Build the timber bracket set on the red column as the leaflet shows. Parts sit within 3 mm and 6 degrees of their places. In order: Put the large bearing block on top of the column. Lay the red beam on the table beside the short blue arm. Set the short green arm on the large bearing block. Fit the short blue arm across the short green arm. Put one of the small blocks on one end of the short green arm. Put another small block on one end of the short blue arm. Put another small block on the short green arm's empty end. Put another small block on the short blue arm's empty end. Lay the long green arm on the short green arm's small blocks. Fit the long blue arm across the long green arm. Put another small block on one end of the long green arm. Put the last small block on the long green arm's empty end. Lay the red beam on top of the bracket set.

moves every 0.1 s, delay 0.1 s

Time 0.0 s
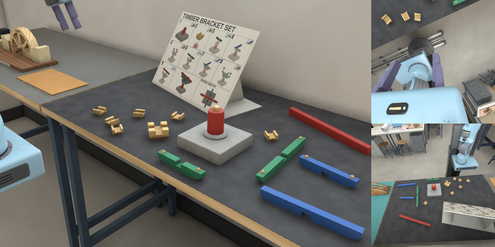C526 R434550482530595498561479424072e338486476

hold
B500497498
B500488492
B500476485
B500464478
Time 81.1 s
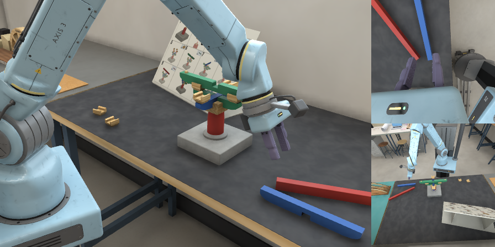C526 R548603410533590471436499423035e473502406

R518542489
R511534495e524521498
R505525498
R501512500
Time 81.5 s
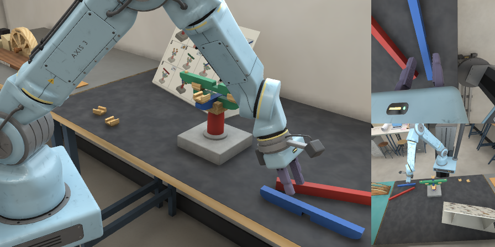C526 R553619407534590471437499423035e484511405

R500503501
R500500500
hold
R501501501
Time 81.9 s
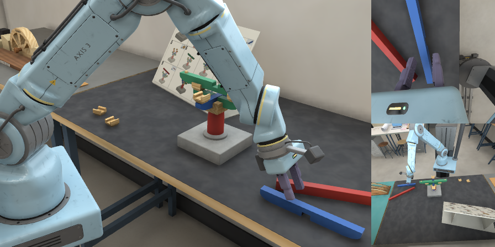C526 R554620407534590471437499423035e485512405

R504505503500501500500
R508510504501502500500
R507517503
R503521502
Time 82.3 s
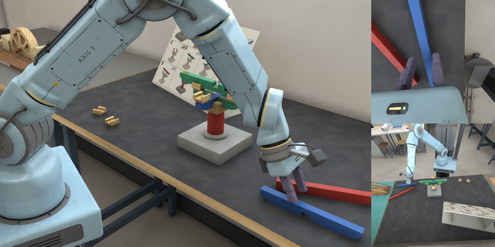C526 R556624408533590472435500424035e488515406

R502517502
R501511501500500500477
R501505501
R501503502
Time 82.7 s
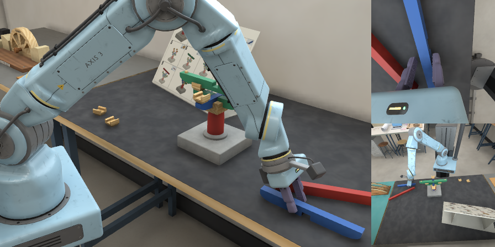C526 R557630409534590472435500424018e492518408

R501501501
hold
R500500500500500500492
hold
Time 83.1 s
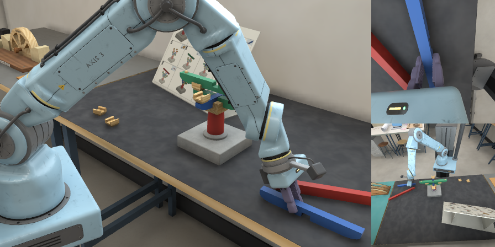C526 R557630409534590472435500424018e492518408

R500499500
R500491500
R499482501500499500500
R494472503500494500500
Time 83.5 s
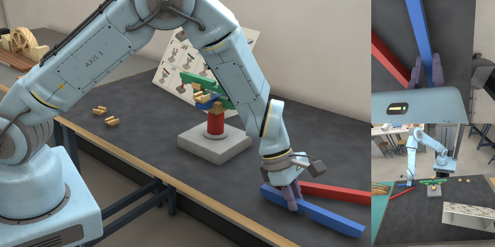C526 R556624409534590472437500423017e490516408

R489467506500489500500
R484465509500485500500e471474489
R481468511499483500500e470476489
R479469514499482500500
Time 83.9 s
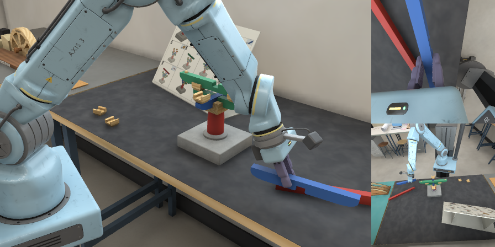C526 R549610413540590480457500410017e478505404

R478470516500483500500
R478472518500483501500
R478473520500482501500
R479474521500483500500
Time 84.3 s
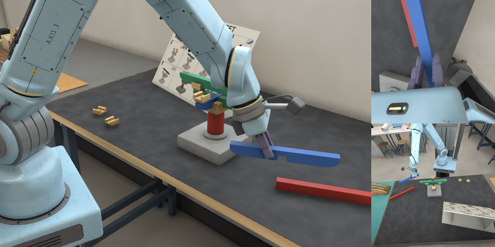C526 R541598421543590490479499402017e463496402

R479475522500483500500
R478475525500482500500
R480477526500482500500
R481478528500482501500e480494492
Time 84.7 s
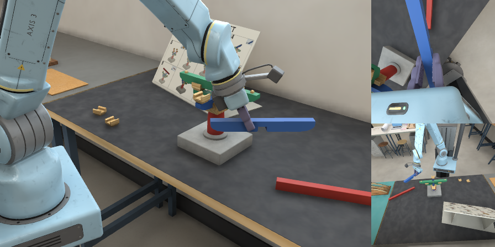C526 R531588431544590502506499400017e451491401

R482478529500483501500e484496490
R483480530501483501500e487497492
R484481533500482500500e491498492
R486482534500482500500e500503485
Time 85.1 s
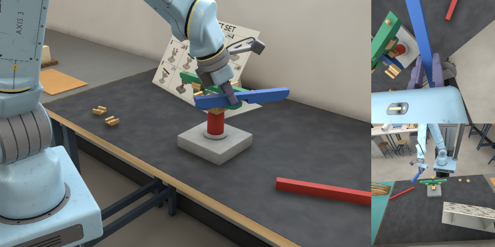C526 R524578444542590514532499405017e445489398

R487483535500483501500e508506483
R489485537501483501500
R490489539501482500500e520510489
R493495539500482500500e529515491
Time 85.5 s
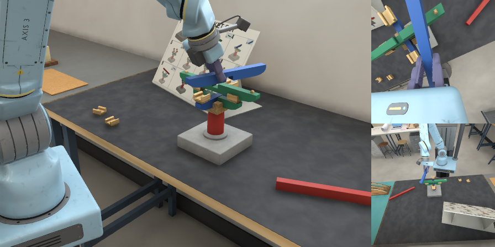C526 R519572460536590525556500417017e450492392

R495501538500483500500e533516497
R498511531500486500500e529513504
R498518521500489500500
R500519511
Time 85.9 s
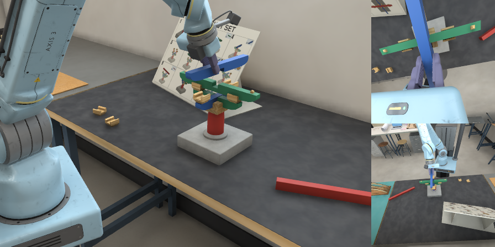C526 R517576474530590531573500431017e463498393

R500515503
R499508500
R500502500
hold
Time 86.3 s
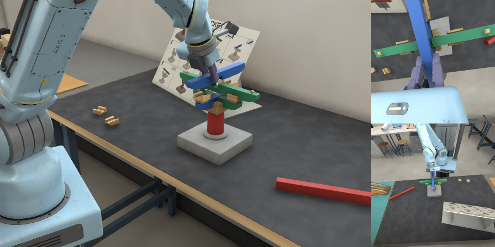C526 R517580475530590532573500432017e465499394

hold
R500503500501500500500
R500506501
R500508501
R499507501
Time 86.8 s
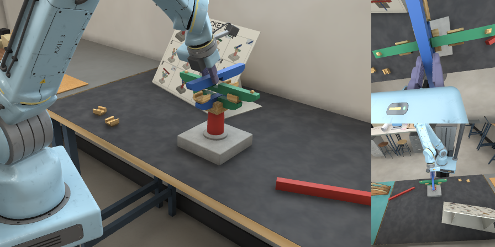C526 R517582475530590533573501432017e466499395

R500507499
R500506499
R500507500
R500507500
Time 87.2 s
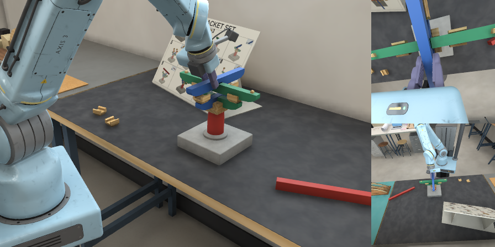C526 R517585475530590533573501432017e467500396

R500506500
R500505500
R500504500
hold
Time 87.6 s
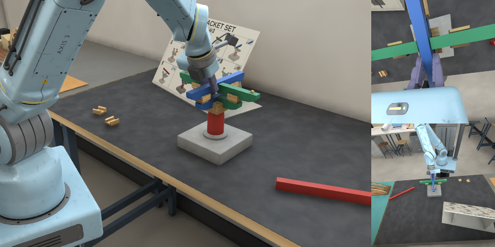C526 R517587475530590533573501432017e468500397

hold
hold
R500500500500500500512
hold
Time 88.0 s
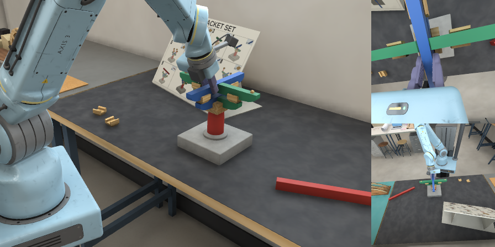C526 R517588475530590533573501432017e468500397

hold
hold
R500499500
R501494499
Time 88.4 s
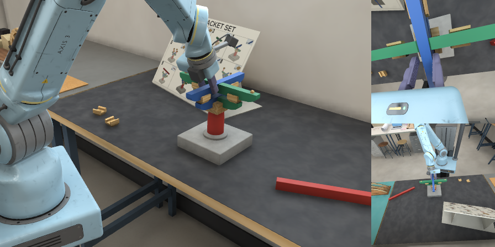C526 R517587475530590533573501432030e468500397

R501488499500500500519
R499482500
R494480504
R482487511500499500500
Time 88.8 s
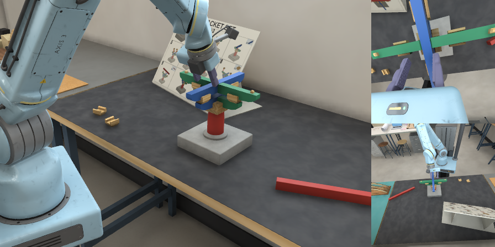C526 R516580475530590533573501432049e465499395

R469497519499497501500
R461507525499497501500
R456513528500497500500
R455516529500497500500e487489532
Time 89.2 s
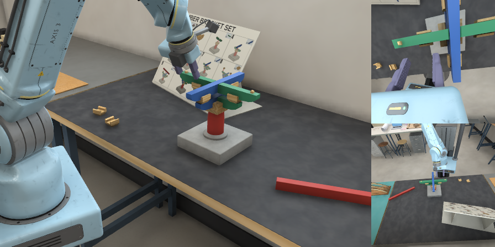C526 R498583487528590533576500435049e458493405

R456517528499497501500e489492533
R457518526499497501500e489493535
R456519527500496501500e497498532
R458520526500496501500e508504528
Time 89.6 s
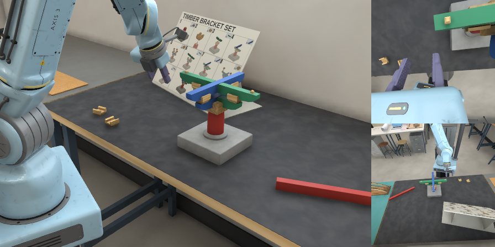C526 R479591499525591534580500439049e454490420

R461520524500497501500e513507528
R460519524500497500500e508507533
R460520525499497500500
R461521525499497501500
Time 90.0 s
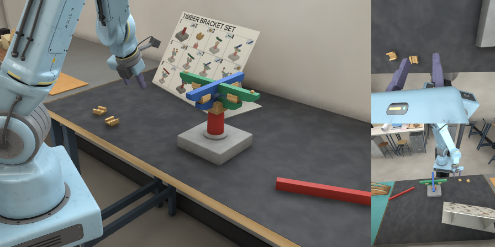C526 R464599508524591534582500443049e458494434

R460522525500497501500
R458523526500497501500e506517545
R458524526499497501500e506520547
R460525525499497501500e502522548
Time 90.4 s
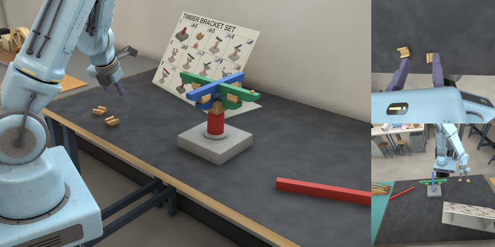C526 R446609519521592534584500447049e460501454

R460526524500497500500e498524548
R468523520500498500500
R479519513
R489511507500499501500
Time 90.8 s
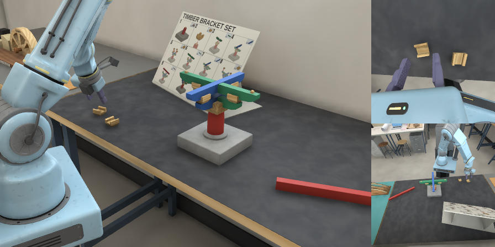C526 R433619528521592534586499449049e458510472

R496505502
hold
hold
R500500500
R503505502500501500500
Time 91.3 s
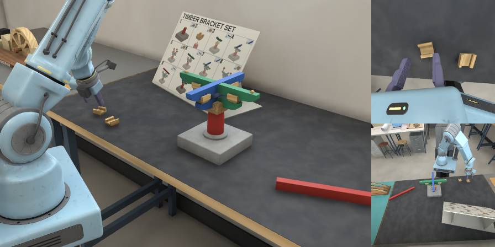C526 R432621528519592534586500450049e459511473

R505511503
R504516502500501499500
R501517500501501499500
R499514500e507513510
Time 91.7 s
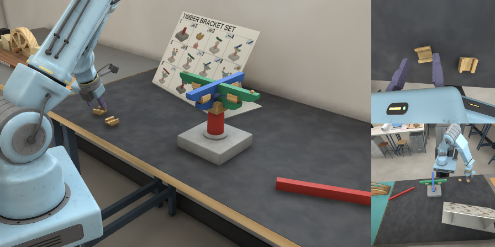C526 R433626529521592534586500448049e460516478

R500510501500500500478
R499504501
R498501501
hold
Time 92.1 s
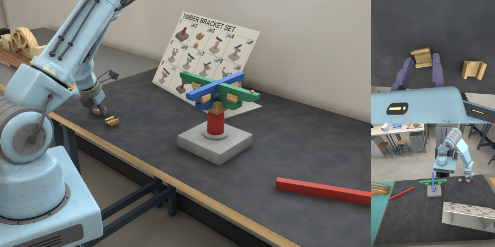C526 R432629529521592534586500448031e461518480

R500500500500500500493
R500500500
hold
R500499500500500500504
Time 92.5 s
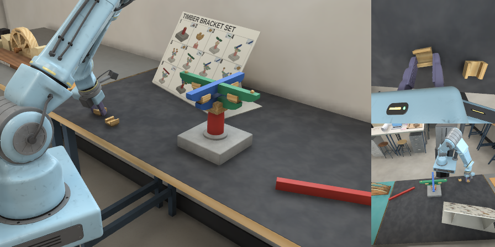C526 R432629529521592534586500448031e461518480

R500492500
R503484499
R513476494
R523471489e504475464
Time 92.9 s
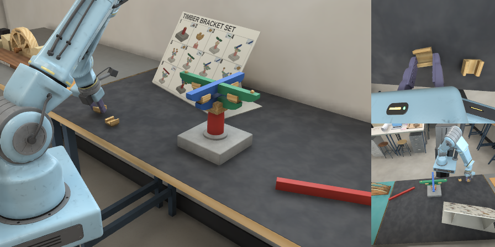C526 R433625529521592534586500448031e460513474

R530467485e505473456
R534467483e503473453
R536467483500501500500e500475452
R536468483500502500500e498479454
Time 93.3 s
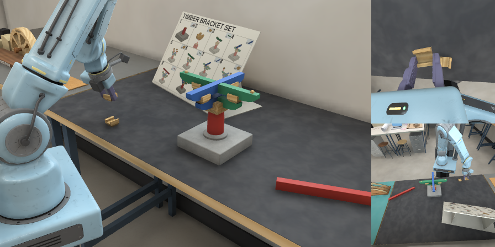C526 R447610522521592534586500448031e461501454

R536470483500503500500
R538469483500504500500
R538470483499504500500
R539471482499505500500e501494462
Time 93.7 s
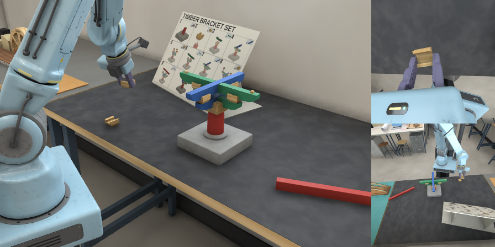C526 R463597515522592533583501444031e459494435

R538472482500505500500e504497464
R539472481500504500500
R539473481499504500500
R540475481499505500500
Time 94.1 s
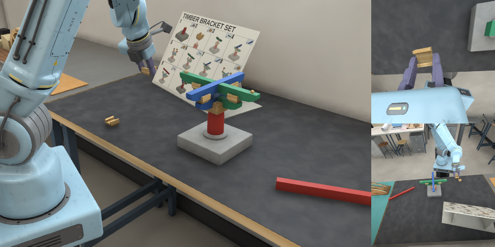C526 R480584507524592531579501438031e461494420

R541477481500505500500
R541480481500505500500
R533490485e511508484
R524499489500502500500e512508489
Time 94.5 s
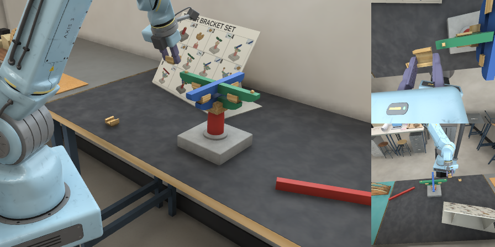C526 R497575498525592529574501433031e465496411

R513507494e508505497
R504511498e505502502
R500508500e503501502
Re501501501
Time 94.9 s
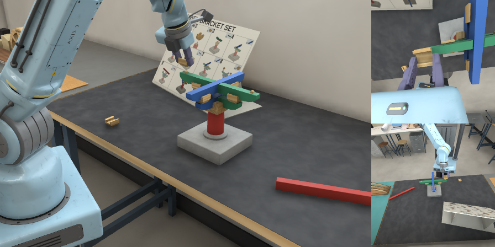C526 R502578496525592529574501432031e467497410

hold
hold
R500503500500500499500
R500506499
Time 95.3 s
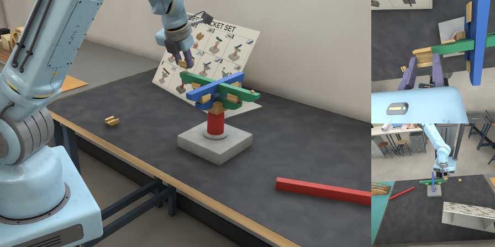C526 R502578496526592529573501432031e467497410

R499506499
R500506500
R500506500
R500505500
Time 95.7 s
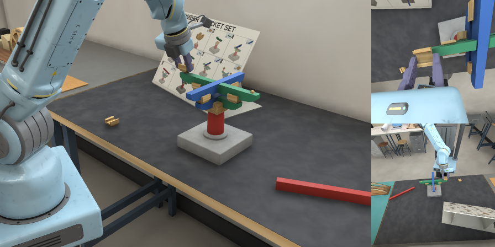C526 R502581496526592529574500432031e468498411

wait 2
R500500500
hold
R500500500500500499511
hold
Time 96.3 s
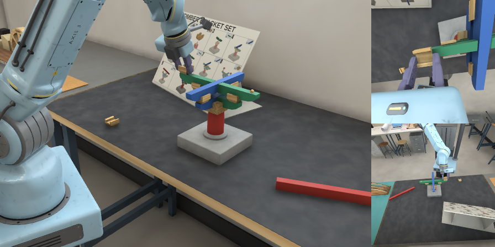C526 R502582496526592529574500432031e468498411

hold
hold
R500499500
R501495499
